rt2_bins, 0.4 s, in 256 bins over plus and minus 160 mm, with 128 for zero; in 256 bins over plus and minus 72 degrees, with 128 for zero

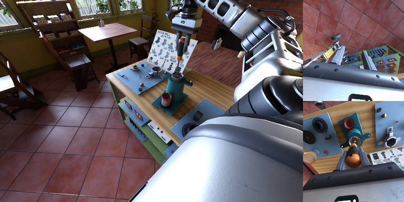R 406 -520 1131, 0 -1 -100, 100 0 0, 33. L 359 240 1004, -1 0 -100, 87 -50 -1, 52. Base. Head -42 47. Camera 99 -53 1342, 51 -46 -73, -67 -74 0

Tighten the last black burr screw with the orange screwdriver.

0 129 127 128 128 128 50 207 128 128 128 128 128 128 135 128 128 128 128 128
